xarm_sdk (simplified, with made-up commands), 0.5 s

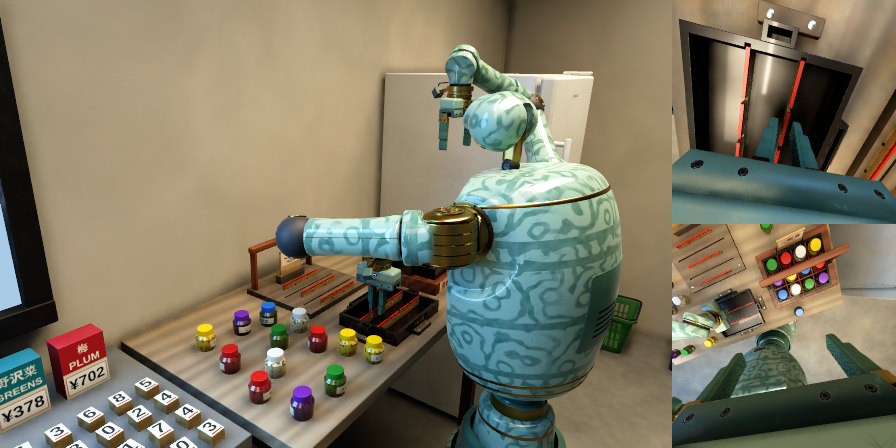R 332 -169 451, 0 0 -100, 0 -100 0, 110. L 367 97 32, 0 1 -100, 99 14 0, 18. Base. Camera -373 994 642, 67 -67 -31, -70 -71 1
right.set_servo_cartesian([332.2, -169.4, 451.5, -180.0, 0.1, 0.0])
right.set_gripper_position(850)
left.set_servo_cartesian([366.7, 96.9, 31.8, 180.0, -0.5, 97.9])
left.set_gripper_position(141)
base.move(0.0, 0.0, 0.0)

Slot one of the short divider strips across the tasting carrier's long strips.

right.set_servo_cartesian([332.4, -169.5, 451.4, -180.0, 0.0, 0.0])
left.set_servo_cartesian([396.6, 96.6, 65.7, 179.9, -0.5, 97.9])
left.set_gripper_position(202)
base.move(0.2, 0.0, 0.0)
